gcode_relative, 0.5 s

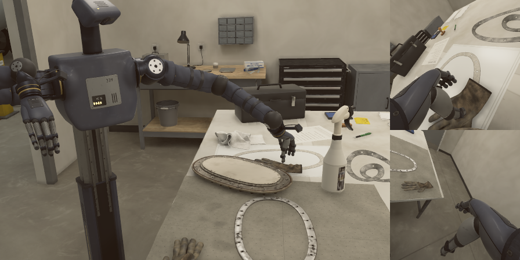R 400 -280 353, 0 0 -100, 100 0 0, 96, tips 15 -12 123, 21 106 124, 4 106 125, -13 107 122, -28 104 102. L 407 687 56, 3 4 -100, 32 -95 -3, 67, tips 14 -6 124, 21 -88 126, 4 -88 125, -13 -88 122, -27 -87 110. Camera 1464 -494 719, -79 52 -32, 56 82 -4

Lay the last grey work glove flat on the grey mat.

T2 G91 G1 X2.1 Y0.0 Z-24.8 A0.0 B0.0 C0.0 S66.1
